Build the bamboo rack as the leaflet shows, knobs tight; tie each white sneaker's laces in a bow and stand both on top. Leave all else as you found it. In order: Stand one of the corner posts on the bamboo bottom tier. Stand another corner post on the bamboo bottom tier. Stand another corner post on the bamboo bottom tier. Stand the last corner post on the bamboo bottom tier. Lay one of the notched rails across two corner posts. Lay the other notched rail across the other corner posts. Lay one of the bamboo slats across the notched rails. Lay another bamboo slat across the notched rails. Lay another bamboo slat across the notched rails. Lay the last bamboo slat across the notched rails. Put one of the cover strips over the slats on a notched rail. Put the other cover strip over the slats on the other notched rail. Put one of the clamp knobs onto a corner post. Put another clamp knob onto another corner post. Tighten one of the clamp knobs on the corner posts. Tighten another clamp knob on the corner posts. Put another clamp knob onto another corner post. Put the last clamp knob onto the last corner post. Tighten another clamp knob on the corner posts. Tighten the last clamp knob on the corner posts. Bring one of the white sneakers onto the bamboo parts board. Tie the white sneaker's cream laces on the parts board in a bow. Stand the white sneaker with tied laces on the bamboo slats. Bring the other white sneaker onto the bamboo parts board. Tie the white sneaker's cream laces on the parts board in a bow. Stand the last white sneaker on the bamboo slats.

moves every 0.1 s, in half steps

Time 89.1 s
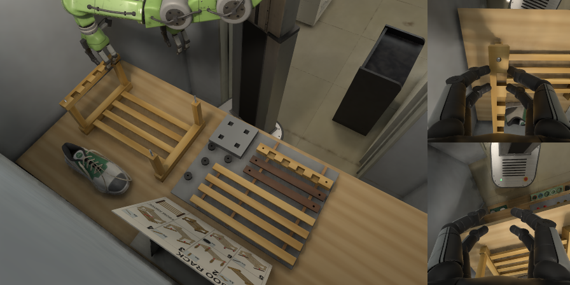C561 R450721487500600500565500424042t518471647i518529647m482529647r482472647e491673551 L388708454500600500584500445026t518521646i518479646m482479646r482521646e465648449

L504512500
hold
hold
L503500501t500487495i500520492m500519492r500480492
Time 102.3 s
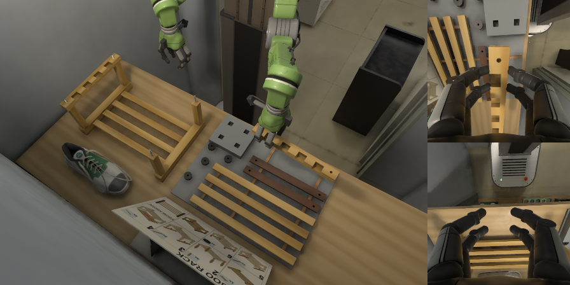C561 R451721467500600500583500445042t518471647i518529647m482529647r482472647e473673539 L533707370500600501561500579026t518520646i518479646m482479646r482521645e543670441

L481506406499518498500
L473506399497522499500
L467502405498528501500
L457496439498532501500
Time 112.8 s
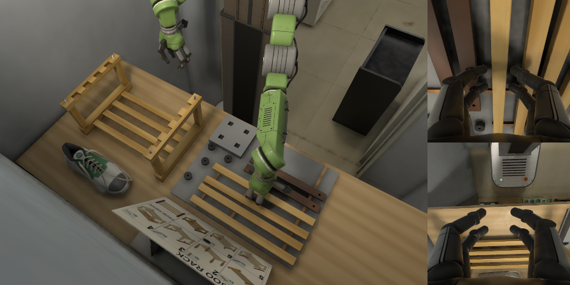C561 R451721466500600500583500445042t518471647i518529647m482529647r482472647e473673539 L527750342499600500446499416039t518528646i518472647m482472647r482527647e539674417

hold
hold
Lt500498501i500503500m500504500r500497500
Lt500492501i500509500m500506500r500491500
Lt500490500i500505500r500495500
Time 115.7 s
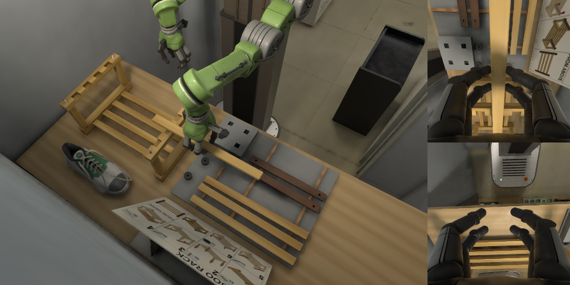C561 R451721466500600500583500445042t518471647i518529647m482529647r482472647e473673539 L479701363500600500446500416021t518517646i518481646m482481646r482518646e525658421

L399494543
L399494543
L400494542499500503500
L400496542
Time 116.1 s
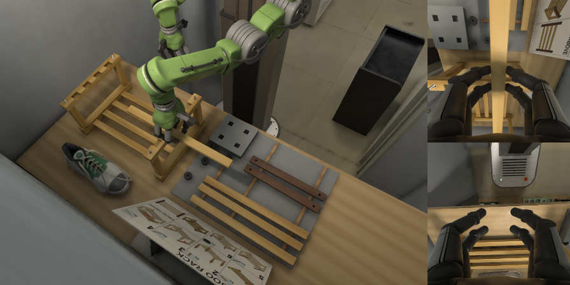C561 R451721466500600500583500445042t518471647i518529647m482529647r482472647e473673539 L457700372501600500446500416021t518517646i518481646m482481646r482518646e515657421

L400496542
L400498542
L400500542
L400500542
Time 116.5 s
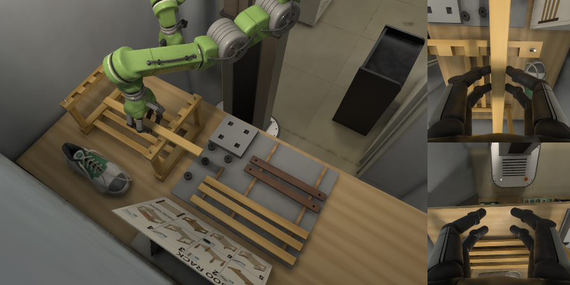C561 R451721466500600500583500445042t518471647i518529647m482529647r482472647e473673539 L436700381501600500446500416021t518517646i518481646m482481646r482518646e501655420

L402500542
L400502542
L402502542
L406500540
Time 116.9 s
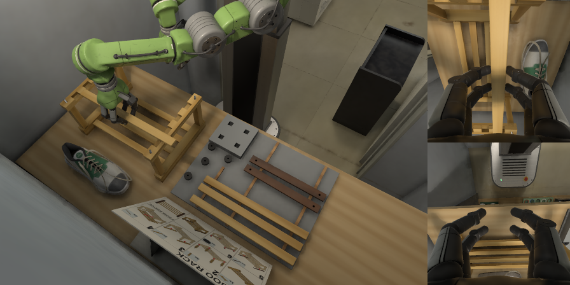C561 R451721466500600500583500445042t518471647i518529647m482529647r482472647e473673539 L417701389501600500446501416021t518517646i518481646m482481646r482518646e486650421

L423500533
L443500525
L470498511
hold
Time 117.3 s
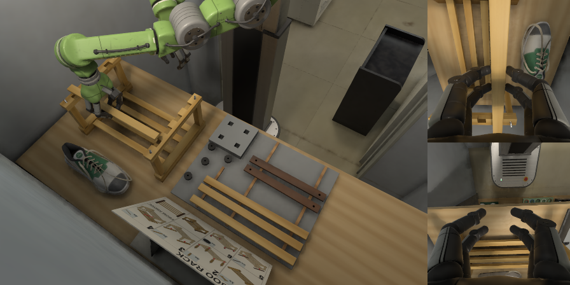C561 R451721467500600500583500445042t518471647i518529647m482529647r482472647e473673539 L404701395501600500446500416021t518517646i518481646m482481646r482518646e476643422

hold
hold
hold
hold
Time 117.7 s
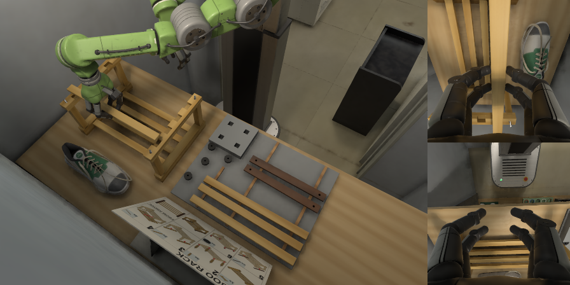C561 R451721466500600500583500445042t518471647i518529647m482529647r482472647e473673539 L404701395500600500446500416021t518517646i518481646m482481646r482518646e476644422

hold
L505498502
L505498502
hold
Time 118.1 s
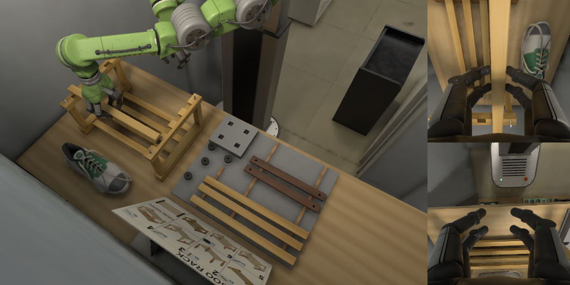C561 R451721466500600500583500445042t518471647i518529647m482529647r482472647e473673539 L404701395500600500446500416021t518517646i518481646m482481646r482518646e477644422

hold
hold
L504504498486500507500
L505510497472500515500
L511514499464500517500
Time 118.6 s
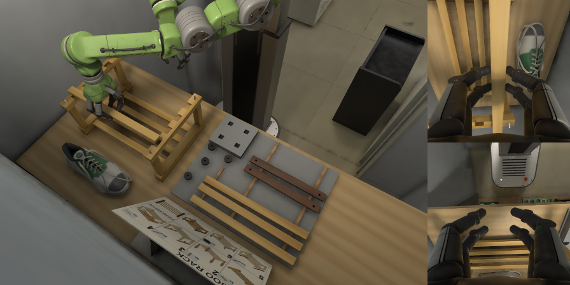C561 R451721466500600500583500445042t518471647i518529647m482529647r482472647e473673539 L404703394495599490447489416021t518517646i518481646m482481646r482518646e480650425

L509510500465500516500
L506510499478500509500
L502510499
L502510499
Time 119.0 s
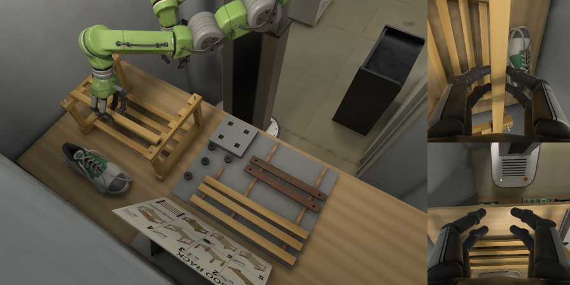C561 R451721467500600500583500445042t518471647i518529647m482529647r482472647e473673539 L405705393487596474448471420021t518517646i518481646m482481646r482518646e486658430

L503510501499500498500
L502506504
L498500505
L497496508
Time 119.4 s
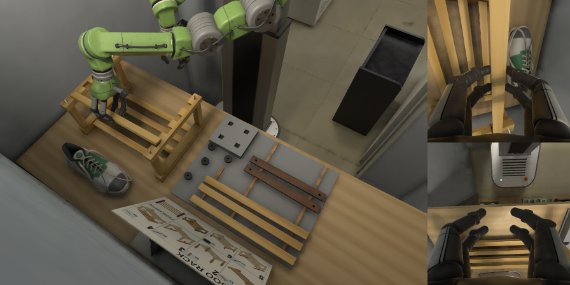C561 R451721466500600500583500445042t518471647i518529647m482529647r482472647e473673539 L404707393488596474448471420021t518517646i518481646m482481646r482518646e485658431

L499498507
L502504504502500504500
L503508501503500505500
L505506502
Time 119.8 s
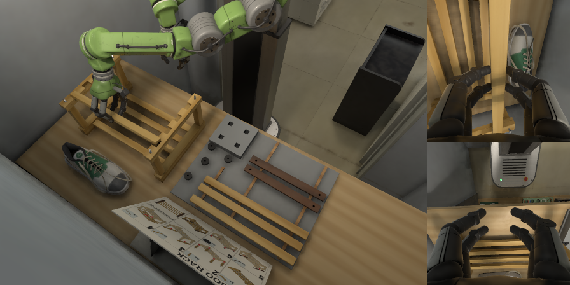C561 R451721467500600500583500445042t518471647i518529647m482529647r482472647e473673539 L404708394486596475448471419020t518517646i518481646m482481646r482518646e486659431

L506500503501500502500
L507498505
L507498505502500499500
L504502503514500493500
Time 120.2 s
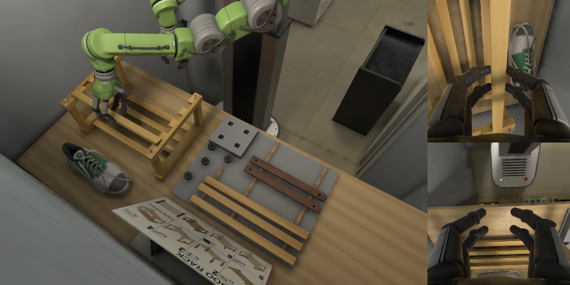C561 R451721466500600500583500445042t518471647i518529647m482529647r482472647e473673539 L405708395486596475448472419020t518518646i518481646m482481646r482518646e487660431

L501506497526500484500
L498510492531500482500
L499508489531500482500
L503504492519500488500
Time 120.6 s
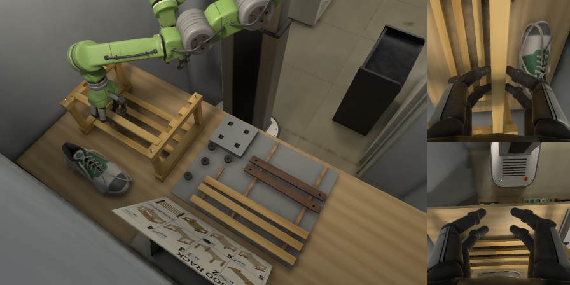C561 R451721466500600500583500445042t518471647i518529647m482529647r482472647e473673539 L404710394499600495446495416020t518518646i518481646m482481646r482518646e478649423

L504500498507500496500
Lt500486494i500520492m500517494
hold
L504500500
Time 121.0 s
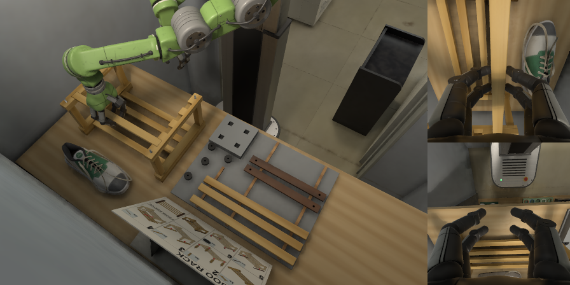C561 R451721467500600500583500445042t518471647i518529647m482529647r482472647e473673539 L404710394500600499446499416020t518517646i518481646m482481646r482518646e477647422

hold
Lt500489496i500515495m500513496r500486495
Lt500496499i500505499m500505499r500495499
Lt500501500i500499500m500499500r500501500
Lt500501500i500499500r500501500
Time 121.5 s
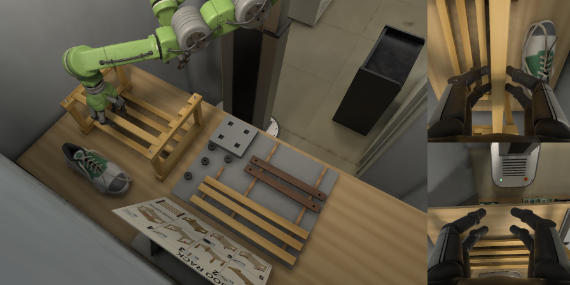C561 R451721466500600500583500445042t518471647i518529647m482529647r482472647e473673539 L404710394500600499446499416023t518519647i518480647m482480646r482519646e477647422

Lt500502500i500499500m500499500r500502500
Lt500502500i500498500m500498500r500502500
Lt500505500i500496500m500495500r500504500
Li500496500r500504500
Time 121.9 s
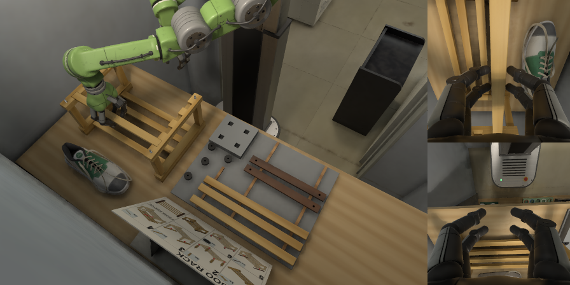C561 R451721466500600500583500445042t518471647i518529647m482529647r482472647e473673539 L404711394500600498446499416028t518522647i518478647m482478646r482522647e477647422

Lm500498500
Li500499500m500499500
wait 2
L503496501
L503490501
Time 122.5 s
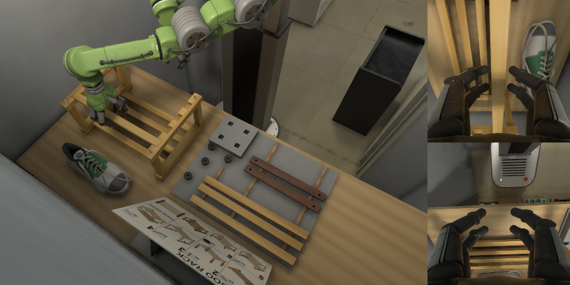C561 R451721466500600500583500445042t518471647i518529647m482529647r482472647e473673539 L404711394500600498446499416034t518525647i518475647m482475646r482525647e477647422

L503482501
L503470501
L506460499
L522456491
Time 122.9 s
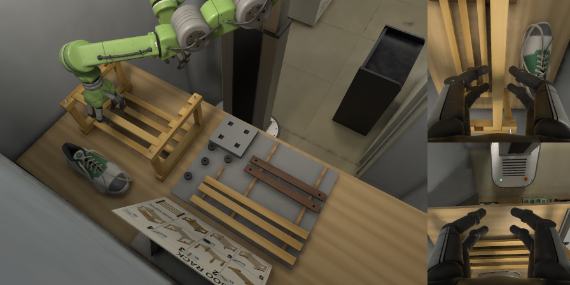C561 R451721466500600500583500445042t518471647i518529647m482529647r482472647e473673539 L404705394500600498446499416034t518525647i518475647m482475646r482525647e477645422

L542458481
L568472467
L592488455
L605500450
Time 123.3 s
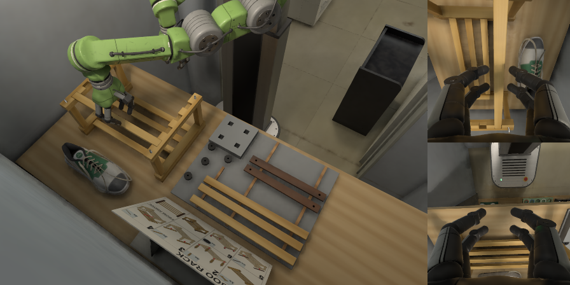C561 R451721467500600500583500445042t518471647i518529647m482529647r482472647e473673539 L417699387499600498446498416034t518525647i518475647m482475646r482525647e486650420

L607500449
L604500449
L604500449501500497500
L604500449
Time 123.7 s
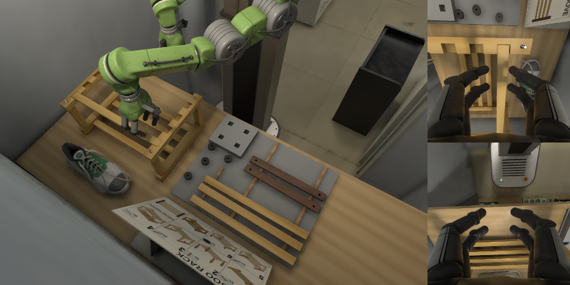C561 R451721466500600500583500445042t518471647i518529647m482529647r482472647e474673539 L438699376499600498446498416034t518525647i518475647m482475646r482525647e501655418

L604500449
L604500449
L604500449501500497500
L604500449
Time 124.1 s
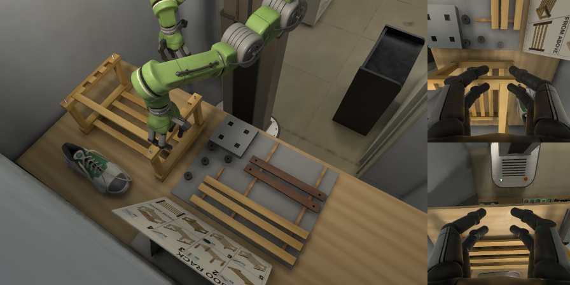C561 R451721466500600500583500445042t518471647i518529647m482529647r482472647e473673539 L459699365499600499446498416034t518525647i518475647m482475646r482525647e513657417

L604502449
L604500449501500497500
L602502449
L601510452
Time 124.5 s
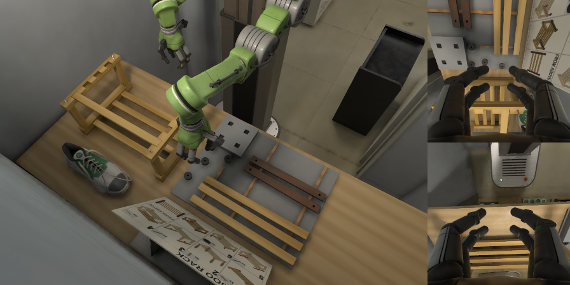C561 R451721466500600500583500445042t518471647i518529647m482529647r482472647e473673539 L480699353500600499446499416034t518525647i518475647m482475646r482525647e522657415

L598520454
L590542456
L581560460
L576572463500500500500
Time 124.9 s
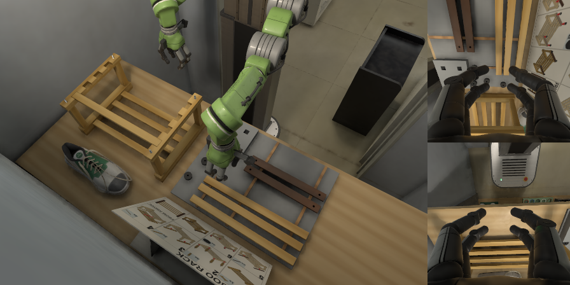C561 R451721466500600500583500445042t518471647i518529647m482529647r482472647e473673539 L499708343500600500446500416034t518525647i518475647m482475646r482525647e529661413

L574576464
L572580465
L570576466
L563570470
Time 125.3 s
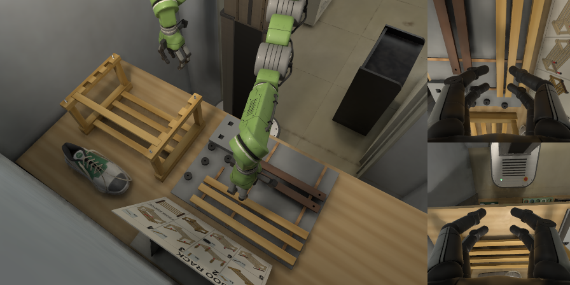C561 R451721466500600500583500445042t518471647i518529647m482529647r482472647e473673539 L514724335500600501446500416034t518525647i518475647m482475646r482525647e534667409

L552558475
L531534486
hold
hold
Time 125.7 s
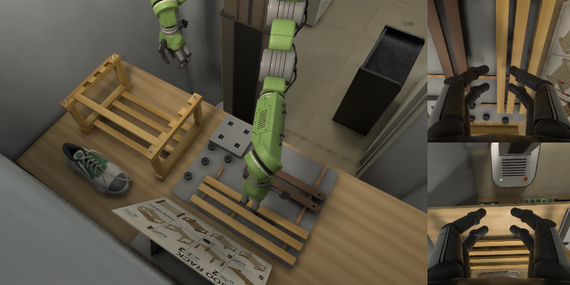C561 R451721466500600500583500445042t518471647i518529647m482529647r482472647e473673539 L522732331500600500446500416034t518525647i518475647m482475646r482525647e536669407

hold
hold
hold
L499498503
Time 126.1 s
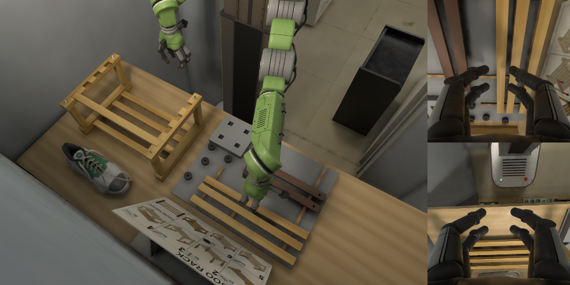C561 R451721466500600500583500445042t518471647i518529647m482529647r482472647e473673539 L521732331500600499446499416034t518525647i518475647m482475646r482525647e536669407

hold
L499498503
hold
L499498503
hold
L499512503
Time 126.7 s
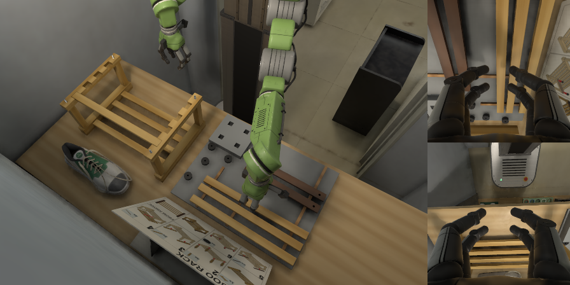C561 R451721466500600500583500445042t518471647i518529647m482529647r482472647e473673539 L521732331500600499446499416034t518525647i518475647m482475646r482525647e536669407

L499534503
L498554501502500499500
L498562501502498499500
L501558502
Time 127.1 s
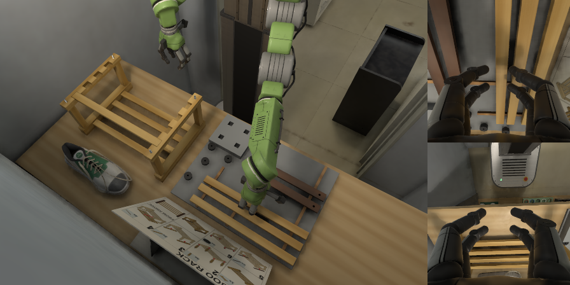C561 R451721466500600500583500445042t518471647i518529647m482529647r482472647e473673539 L521744332500600501447501415034t518525647i518475647m482475646r482525647e536671406

L501550502
L501534502
hold
Lr500501500
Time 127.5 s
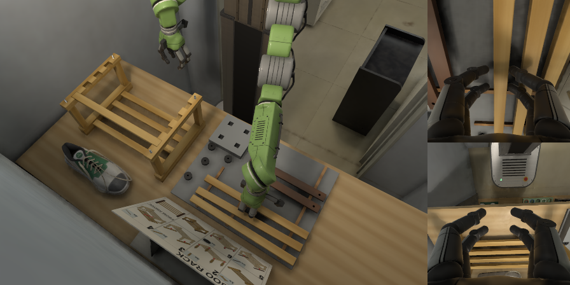C561 R451721466500600500583500445042t518471647i518529647m482529647r482472647e473673539 L521750331500600501447501415034t518525647i518475647m482475646r482525646e536673405

hold
hold
Lt500495500i500505500m500505500r500496500
hold
Lt500495500i500505500r500496500
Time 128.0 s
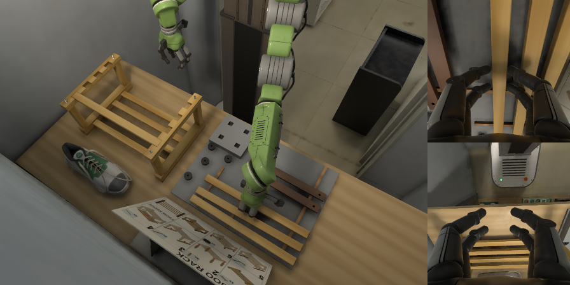C561 R451721466500600500583500445042t518471647i518529647m482529647r482472647e473673539 L521750331500600501447501415027t518522647i518478647m482478646r482522646e536673406

Lt500495500i500505500m500505500r500495500
Lt500499500i500501500m500501500r500499500
Lt500491496i500513495m500512496r500488496
Lt500483492i500524489m500522490r500477490
Lt500481491i500527487m500525488r500475488
Lt500482492m500525489
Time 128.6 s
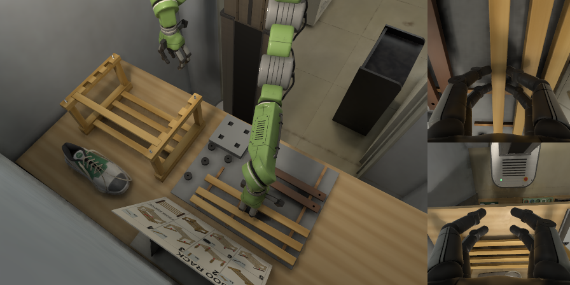C561 R451721466500600500583500445042t518471647i518529647m482529647r482472647e473673539 L521750331500600501447501415020t518518646i518482646m482482645r482518645e536673406

L499498503t500481492i500528487m500526488r500474488
L499486503t500480491i500529486m500528487r500473487
L501466502
L498444501
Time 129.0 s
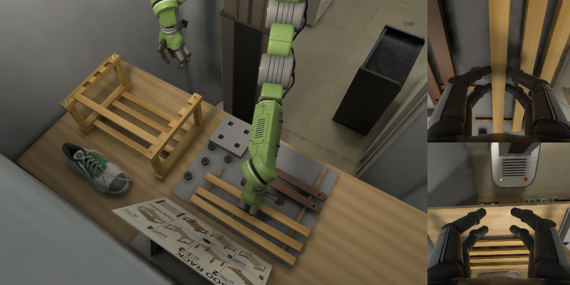C561 R451721466500600500583500445042t518471647i518529647m482529647r482472647e473673539 L521745331500600500447500415020t518517646i518482646m482482645r482518645e536673406

L497432504r500473488
L492418506
L483406511
L475398513
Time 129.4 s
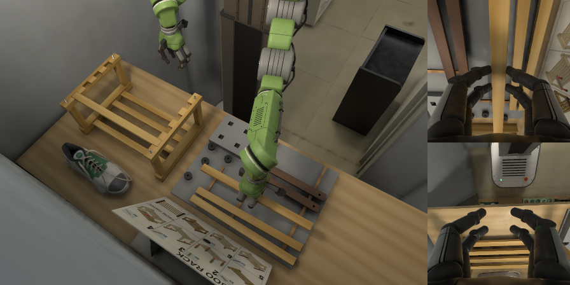C561 R451721466500600500583500445042t518471647i518529647m482529647r482472647e473673539 L518728333500600500447500415020t518517646i518482646m482482645r482518645e535669408

L472394515
L469396518
L463400524
L449416533
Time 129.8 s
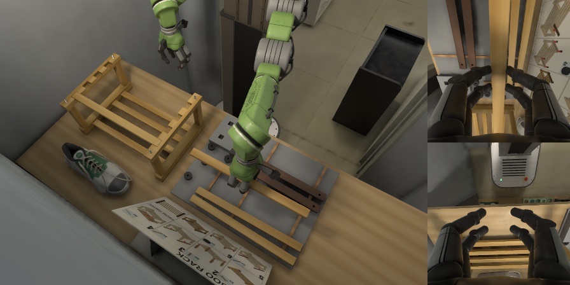C561 R451721466500600500583500445042t518471647i518529647m482529647r482472647e473673539 L512709336500600500447500415020t518517646i518482646m482482645r482518645e533662409

L431444545
L417470557
L410484562
L410492565
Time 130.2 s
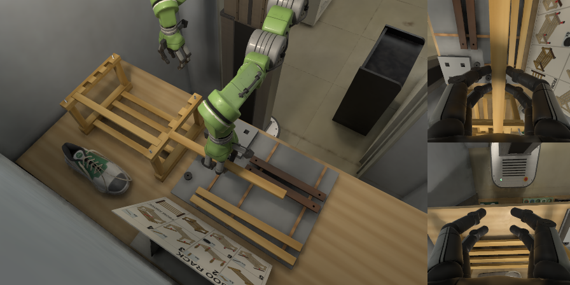C561 R451721466500600500583500445042t518471647i518529647m482529647r482472647e473673539 L494701348501600500447500415020t518517646i518482646m482482645r482518645e528659414

L411496564
L412496561
L412496561501502502500
L411494564
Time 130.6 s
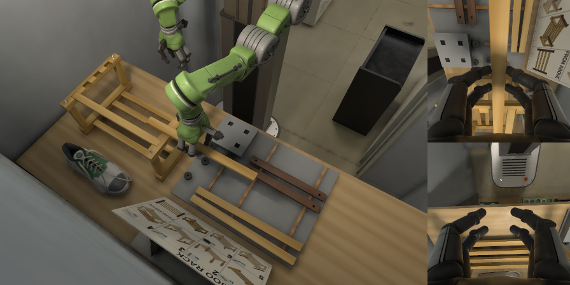C561 R451721466500600500583500445042t518471647i518529647m482529647r482472647e473673539 L475700362501600500446501416020t518517646i518482646m482482645r482518645e522660418

L411494564
L411494564
L410496562
L412496561
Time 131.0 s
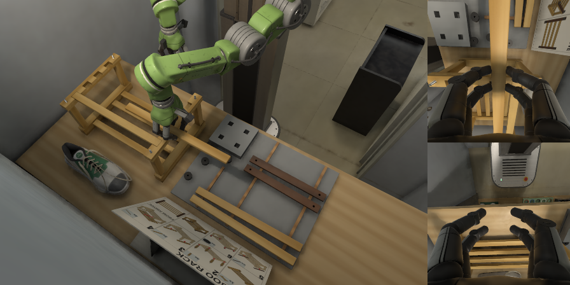C561 R451721466500600500583500445042t518471647i518529647m482529647r482472647e473673539 L456700375501600500446501416020t518517646i518482646m482482645r482518645e514660421

L412498561
L413500563
L413500563
L413500563499502503500
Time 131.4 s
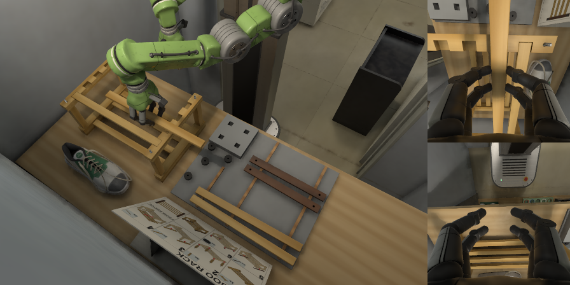C561 R451721466500600500583500445042t518471647i518529647m482529647r482472647e473673539 L437700388501600501446501416020t518517646i518482646m482482645r482518645e503659423

L412502561
L412502561
L414502560
L425500555
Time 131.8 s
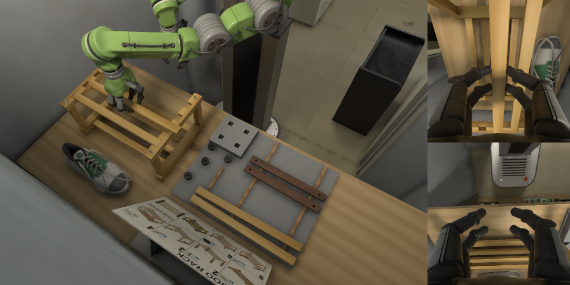C561 R451721466500600500583500445042t518471647i518529647m482529647r482472647e473673539 L421701400501600500446501416020t518517646i518482646m482482645r482518645e490656427

L442500544
L463498528t500481492m500527487r500474488
L486498512
hold
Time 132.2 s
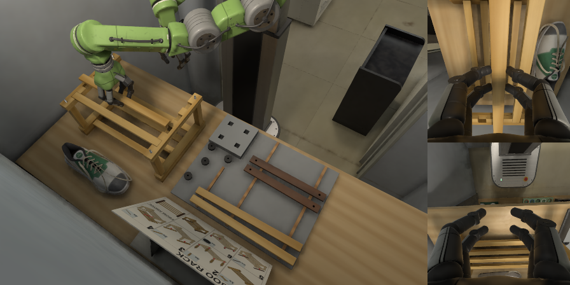C561 R451721467500600500583500445042t518471647i518529647m482529647r482472647e473673539 L412701407501600500446501416020t518518646i518482646m482482645r482518645e484654429

hold
hold
hold
hold
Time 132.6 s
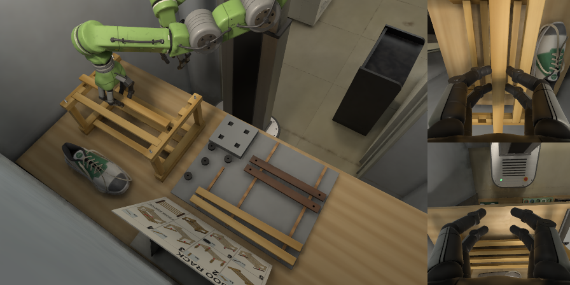C561 R451721466500600500583500445042t518471647i518529647m482529647r482472647e473673539 L412701407500600500446500416020t518518646i518482646m482482645r482518645e484654429

L504498498
hold
hold
hold
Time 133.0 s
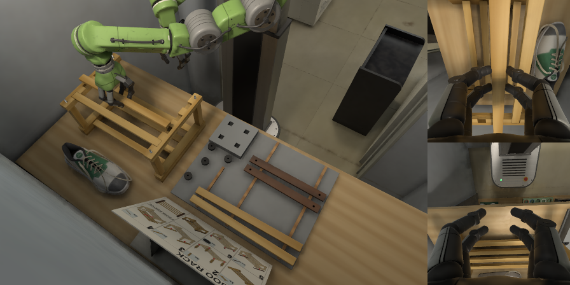C561 R451721466500600500583500445042t518471647i518529647m482529647r482472647e473673539 L412701406500600500446500416020t518518646i518482646m482482645r482518645e484654429

L504504500486500507500
L506510499472500515500
L509514500465500516500
L510512502467500515500
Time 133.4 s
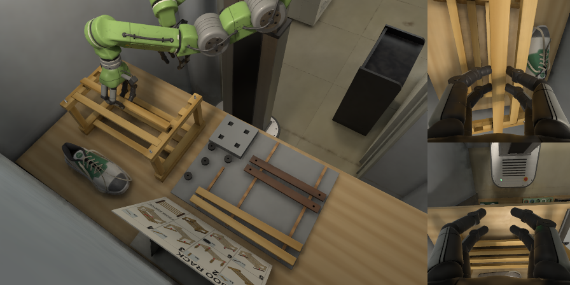C561 R451721466500600500583500445042t518471647i518529647m482529647r482472647e473673539 L412703405492599485446483417020t518518646i518482646m482482645r482518645e490661433

L507510501480500510500
L503510501493500504500
L500510500497500499500
L502510499
